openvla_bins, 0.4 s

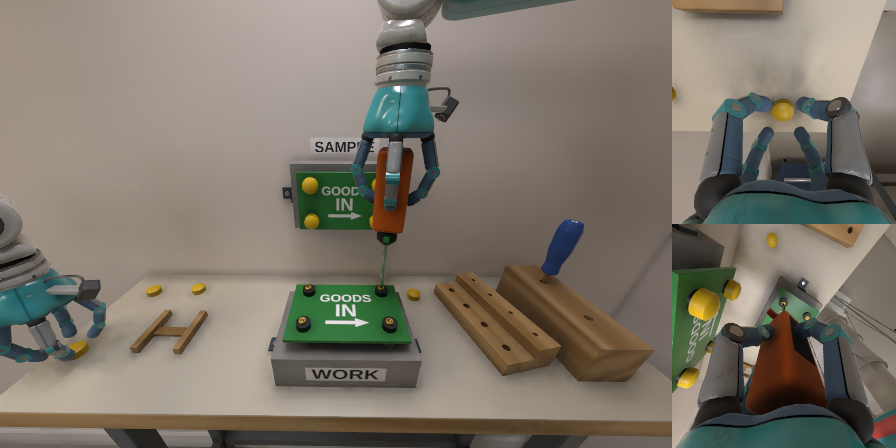R 75 -38 304, 1 91 41, -26 40 -88, 34, tips 0 -22 122, 24 0 122, 0 26 122, -24 0 122. L -426 186 355, 0 90 43, 70 30 -64, 40, tips 0 27 123, 27 0 123, 0 -27 123, -27 0 123. Base. Head 0 25. Camera 347, 0 -91 -42

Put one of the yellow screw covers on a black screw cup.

128 123 126 127 121 126 40 128 128 128 128 128 128 128 128 128 128 128 128 128 140 135 128 128 128 34 128 119 127 119 128 128 128 137 128 139 128 128 128 128 128 128 128
